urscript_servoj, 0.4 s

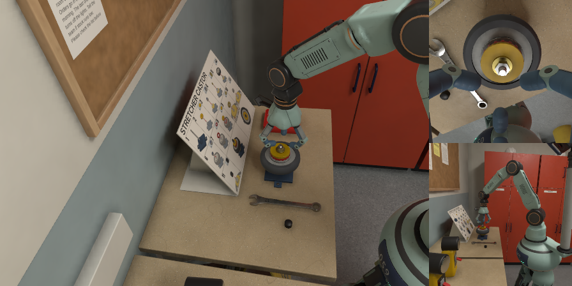R joints 52 20 110 6 47 114, 277 -359 147, 0 -1 -100, -98 -18 0, 45, tips 0 -31 132, 26 15 132, -26 15 133. Torso joints 308. Base. Camera 499 322 886, -2 -70 -71, -98 14 -11
servoj([0.9117, 0.3415, 1.9199, 0.0979, 0.8187, 1.9888])
rq_move(174)
set_thumb([0.000, -0.031, 0.132])
set_index([0.026, 0.015, 0.132])
set_middle([-0.026, 0.015, 0.133])
set_torso([0.308])
set_base([0.000, 0.000, 0.0000])

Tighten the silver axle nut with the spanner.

servoj([0.8602, 0.1717, 2.1267, 0.0991, 0.7782, 1.3900])
rq_move(172)
set_index([0.027, 0.016, 0.132])
set_middle([-0.027, 0.015, 0.133])
set_base([0.000, 0.000, -0.0001])
